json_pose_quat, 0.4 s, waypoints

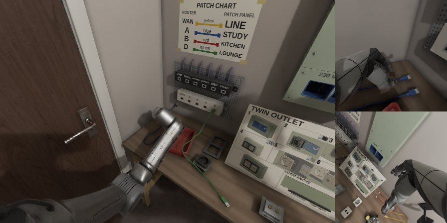R 446 -483 1328, 0 0 -100, 100 0 0, 104, tips 9 -10 133, 25 112 135, 7 113 135, -11 113 131. L 802 267 853, 57 -20 -79, -37 -93 -3, 11, tips 15 -31 134, 16 -70 135, 7 -47 80, -11 -44 71. Base. Head 19 37. Camera 137 26 1430, 76 26 -60, 32 -95 0
{"right": {"position": [0.446, -0.483, 1.328], "rotation": [0.001, -0.707, -0.707, 0.000], "gripper": 0.104, "thumb": [0.009, -0.010, 0.133], "index": [0.025, 0.112, 0.135], "middle": [0.007, 0.113, 0.135], "ring": [-0.011, 0.113, 0.131]}, "left": {"position": [0.802, 0.267, 0.853], "rotation": [0.046, 0.930, -0.181, 0.317], "gripper": 0.011, "thumb": [0.015, -0.031, 0.134], "index": [0.016, -0.070, 0.135], "middle": [0.007, -0.047, 0.080], "ring": [-0.011, -0.044, 0.071]}, "base": [0.000, 0.000, 0.000], "head": [0.331, 0.642]}

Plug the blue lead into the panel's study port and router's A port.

{"left": {"position": [0.845, 0.250, 0.823], "rotation": [0.050, 0.929, -0.184, 0.318], "index": [0.016, -0.071, 0.135]}}
